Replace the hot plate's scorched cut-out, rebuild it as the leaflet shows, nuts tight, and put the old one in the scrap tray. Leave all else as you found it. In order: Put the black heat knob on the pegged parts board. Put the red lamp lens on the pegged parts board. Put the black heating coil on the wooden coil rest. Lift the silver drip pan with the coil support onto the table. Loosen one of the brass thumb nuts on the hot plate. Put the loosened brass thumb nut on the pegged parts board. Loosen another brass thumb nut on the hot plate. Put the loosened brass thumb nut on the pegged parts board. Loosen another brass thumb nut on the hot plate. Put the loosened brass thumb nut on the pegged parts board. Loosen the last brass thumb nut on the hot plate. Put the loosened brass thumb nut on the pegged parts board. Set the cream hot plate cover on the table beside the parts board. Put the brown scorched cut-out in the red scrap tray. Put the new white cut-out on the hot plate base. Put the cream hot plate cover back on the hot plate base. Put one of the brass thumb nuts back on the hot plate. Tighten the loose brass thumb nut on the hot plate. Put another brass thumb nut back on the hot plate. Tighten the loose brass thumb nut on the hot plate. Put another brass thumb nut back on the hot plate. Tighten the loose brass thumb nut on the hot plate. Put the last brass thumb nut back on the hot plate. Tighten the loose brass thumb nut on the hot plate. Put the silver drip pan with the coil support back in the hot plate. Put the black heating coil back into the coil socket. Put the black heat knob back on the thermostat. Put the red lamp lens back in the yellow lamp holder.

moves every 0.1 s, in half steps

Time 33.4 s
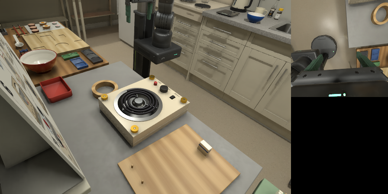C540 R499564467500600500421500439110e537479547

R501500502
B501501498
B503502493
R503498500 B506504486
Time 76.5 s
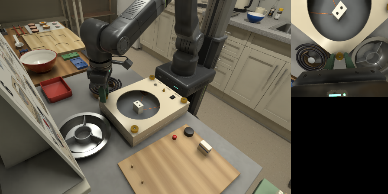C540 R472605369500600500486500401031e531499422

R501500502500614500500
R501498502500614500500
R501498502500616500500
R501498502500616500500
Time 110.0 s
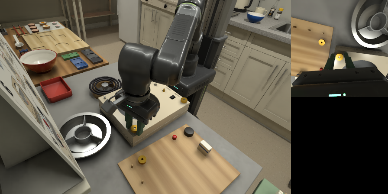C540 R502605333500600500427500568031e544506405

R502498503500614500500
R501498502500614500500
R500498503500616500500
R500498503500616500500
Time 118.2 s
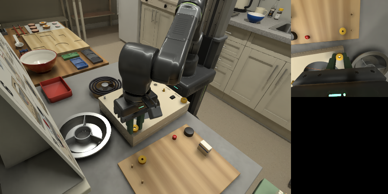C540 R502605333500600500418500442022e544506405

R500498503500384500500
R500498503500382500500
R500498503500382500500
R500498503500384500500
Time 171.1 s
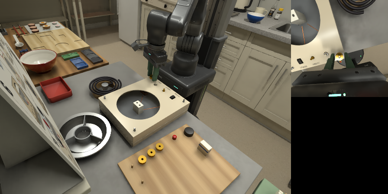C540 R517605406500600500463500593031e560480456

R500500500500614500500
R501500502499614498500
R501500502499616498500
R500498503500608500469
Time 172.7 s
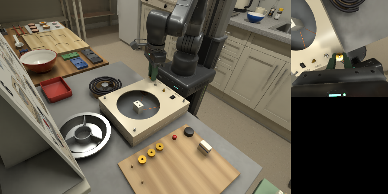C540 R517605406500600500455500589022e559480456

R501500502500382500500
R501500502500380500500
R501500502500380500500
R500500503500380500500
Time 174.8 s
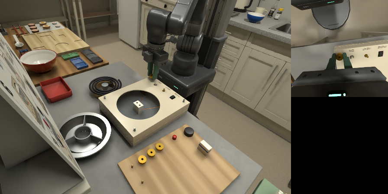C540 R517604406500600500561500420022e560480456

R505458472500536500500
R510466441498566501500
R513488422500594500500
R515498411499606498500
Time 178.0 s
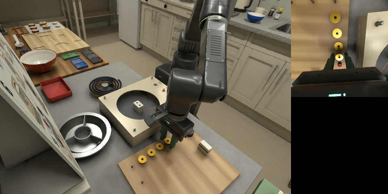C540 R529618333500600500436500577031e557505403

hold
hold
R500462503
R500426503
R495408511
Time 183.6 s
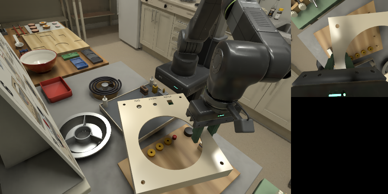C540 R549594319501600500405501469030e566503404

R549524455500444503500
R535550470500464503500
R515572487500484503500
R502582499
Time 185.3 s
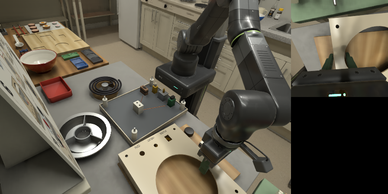C540 R557615311500600500418500442040e570514393

R493412515500506500500
R485422528500514500506
R471446552500526500500
R458472576500538500500
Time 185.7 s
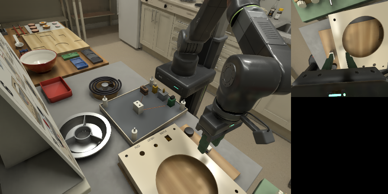C540 R553599317500600500413500451040e568505402

R450488589500546500500
R449496590500546500500
R449498590500546500500
R449498590500546500500
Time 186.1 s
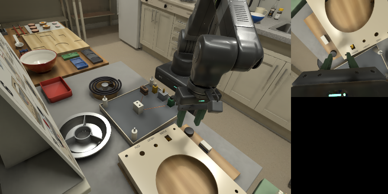C540 R542598336500600499401500483046e564495415

R449498590500548500500
R450498592503548500500
R450498592503546500500
R449498590500546500500
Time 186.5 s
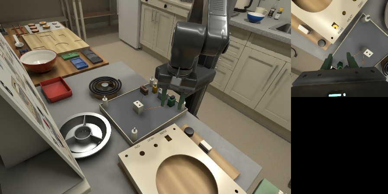C540 R530598358500600500403500523046e560489428

R447498591500546500500
R447498591500546500500
R449498590501546502500
R449500590501546502500
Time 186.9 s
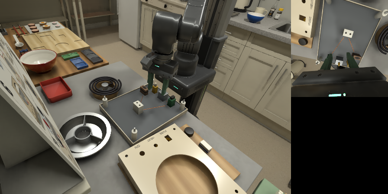C540 R519598377500600499416500555046e557484440

R449502587502546499500
R453506582500542500500
R465524562501532502500
R481542538501518502500
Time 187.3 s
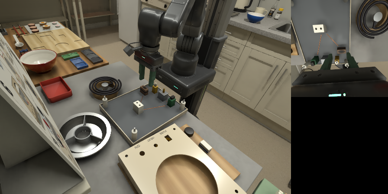C540 R510602392500600499435501576046e555483447

R492532516503508500500
hold
R500500500
hold
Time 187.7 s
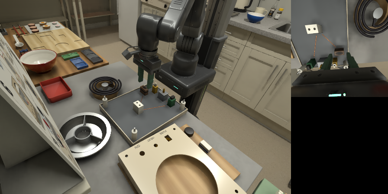C540 R509605393500600500436500577046e554483445

hold
hold
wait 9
R500514500
R500528500
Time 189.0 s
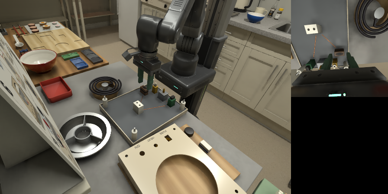C540 R509607393500600500436500577046e553484444

R500534500
R500532500498502501500
R501522502
R501510502
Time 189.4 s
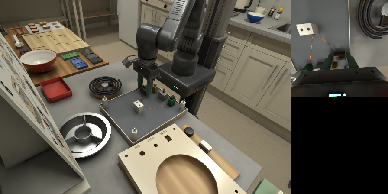C540 R509613393500600500437500578046e551485439

hold
hold
R501498502499500498460
R501498502499500498460
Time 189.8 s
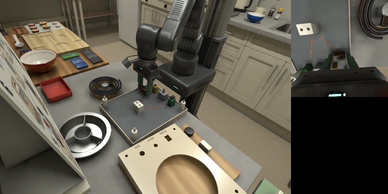C540 R509613393500600500437501578046e551485439

R500500503500500500460
R500500503500500500461
hold
hold
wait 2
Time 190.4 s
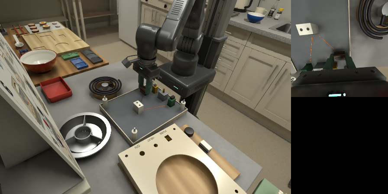C540 R509613393500600500437501578035e551485439

R500464500
R498428501
R487416502
R468426503
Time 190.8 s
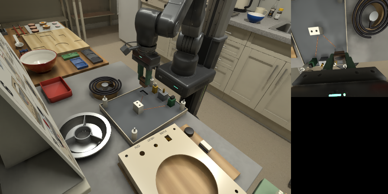C540 R508601393500600499437501577035e554483447

R438450502
R412476501
R400494500501498502500
R398498501
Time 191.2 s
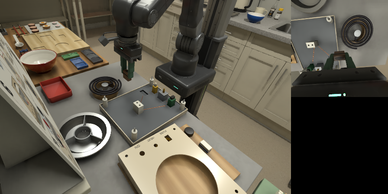C540 R488594393501600500436500577035e548484445

R399498503
R399500503
R399500503
R399500503
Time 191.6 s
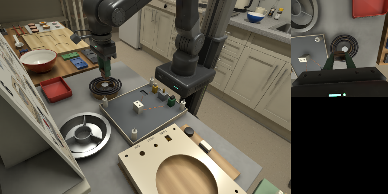C540 R466594393500600500436500577035e535489439

R398498501
R398498501
R399498503
R402500503
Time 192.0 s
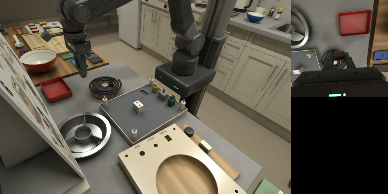C540 R446594393500600500436500577035e521497434

R401500502
R402502501
R414516503
R431532503
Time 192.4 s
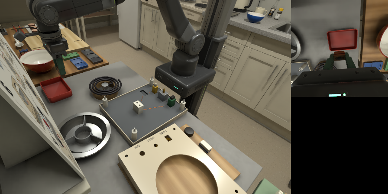C540 R424597394500600500436500577035e506509430

R460548502
R486552500
R500534500
hold
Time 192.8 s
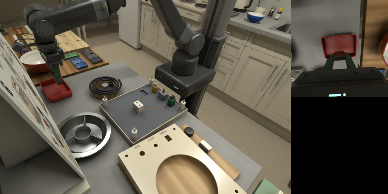C540 R420606394500600500436500577035e501515428

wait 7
R503498500
hold
hold
R498532501
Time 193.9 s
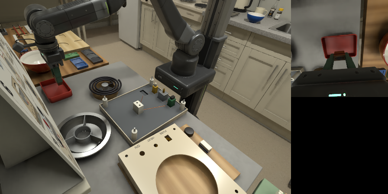C540 R420606394500600500436500577035e501515428

R496562501
R496552501
R500518500500500500514
R503500500500500500511
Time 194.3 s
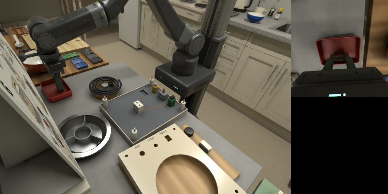C540 R419615394500600500436500577035e498519426

hold
hold
hold
hold
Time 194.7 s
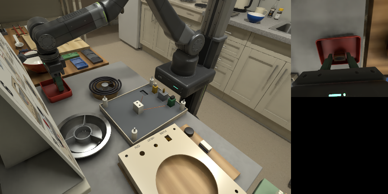C540 R419615394500600500436500577046e498519426

hold
hold
R501458502
R506422498
R528414488
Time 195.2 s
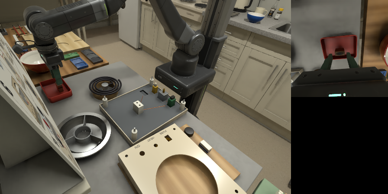C540 R419607394500600500436500577046e500516428

R556436475500502500503
R579462463
R594484456
R601496453
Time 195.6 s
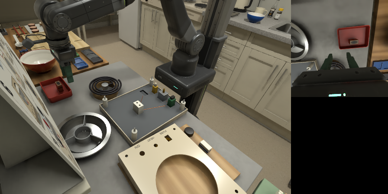C540 R437598385500600500437500578048e511507427

R601498453500502500500
R601498453
R601500453
R601498453499502498500
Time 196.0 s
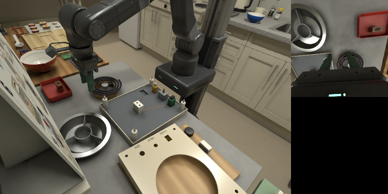C540 R459598374500600500438500578049e524500425

R601498453
R601498453
R601498453500502500500
R600498454
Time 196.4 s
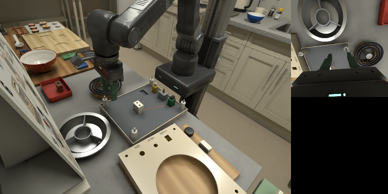C540 R481598364500600500439500579049e536496424

R600498454
R600498454499502498500
R601500453
R601498453
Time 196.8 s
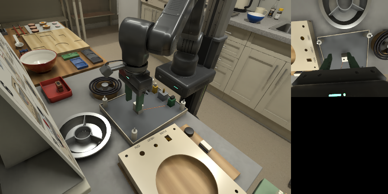C540 R502598353500600500440500580049e546494421

R600498454
R600498454500502500500
R600498454
R600498454499502498500
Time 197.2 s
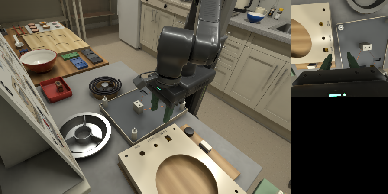C540 R521598344499600500441499580049e555495418

R600498454
R600498454499502498500
R598500455
R596502456
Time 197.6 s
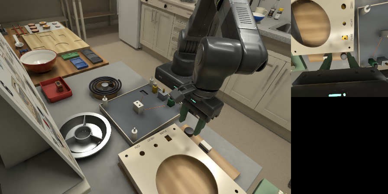C540 R545598332500600500442500581049e564497413

R591508460500502500500
R567528470
R539546482
R515534494
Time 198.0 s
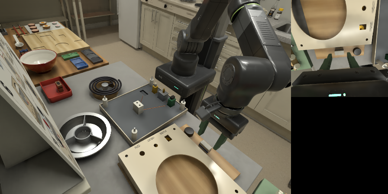C540 R558605326499600501442499582049e571501407

R504512502499500498500
hold
R500498503
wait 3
R498498504
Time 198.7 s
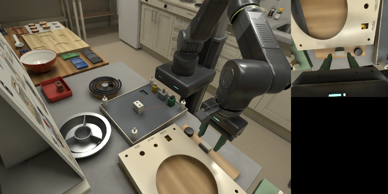C540 R558606326500600500442500582049e571502406

hold
hold
hold
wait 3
R500512503
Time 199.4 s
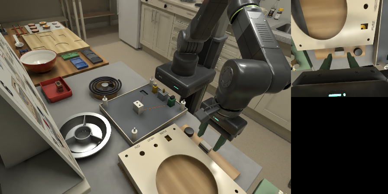C540 R558606326500600500442500582049e571502406

R500526503
R500534503
R501530502
R500520503
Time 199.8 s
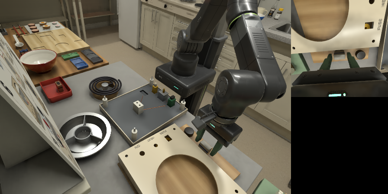C540 R558613326500600500442500582049e571504404

R500510503
hold
hold
R501498502500500500460
R501498502500500500460
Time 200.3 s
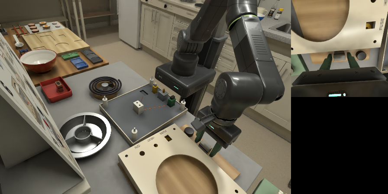C540 R558614326500600500442500582049e571504403

R500498503500500500460
R500498503500500500460
R500498503500500500490
R500498503498500501490
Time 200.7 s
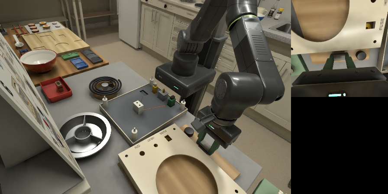C540 R558614326500600500442500582035e571504403

R500498503498500501490
hold
R500498500
hold
